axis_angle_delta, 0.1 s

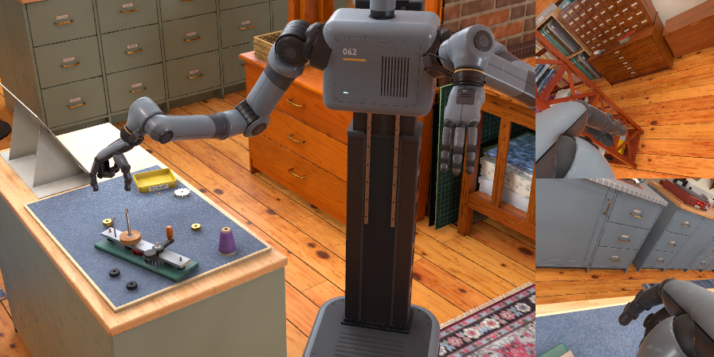R 369 -669 171, 18 5 -98, 11 -99 -3, 47, tips 17 4 123, 27 89 125, 6 44 75, -13 40 66. L 564 218 442, 0 1 -100, -100 1 0, 96, tips 17 13 122, 29 -106 123, 6 -107 125, -18 -107 121. Base. Camera 1977 252 1094, -85 -26 -45, -27 96 -3

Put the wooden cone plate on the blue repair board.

right position: 1.7 2.0 1.4; rotation: 0.04 -0.20 -0.98 16.4; gripper: 4.7; thumb: 0.0 0.0 0.0; index: 0.0 -0.1 0.0; middle: 0.0 0.0 0.0; ring: 0.0 0.0 0.0
left position: 0.0 0.0 0.0
base: 0.0 0.0 0.0
